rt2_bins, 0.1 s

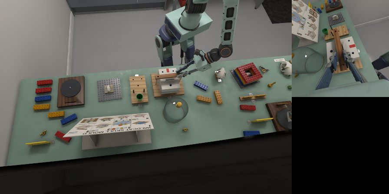R 329 -286 156, -27 -63 -73, -92 39 0, 23. Base. Camera 638 -746 1028, -30 21 -93, 51 86 3

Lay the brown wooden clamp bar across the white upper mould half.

0 128 127 128 128 128 126 223 128 128 128
